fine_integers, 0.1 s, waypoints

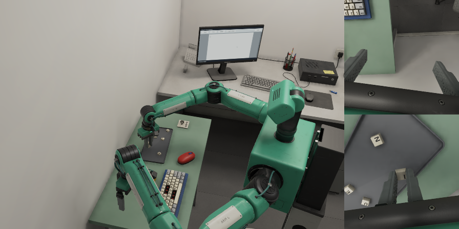R 721 -85 52, 0 0 -100, 45 89 0, 15. L 520 430 273, 0 0 -100, 0 100 0, 110. Base. Camera 34 1175 1317, 32 -74 -59, -90 -43 4
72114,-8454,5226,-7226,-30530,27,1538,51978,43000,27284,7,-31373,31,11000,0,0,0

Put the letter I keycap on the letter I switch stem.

67725,-3900,7226,-4809,-30991,-12,0,51971,42986,27315,7,-31406,-4,11000,-22,-12,-3
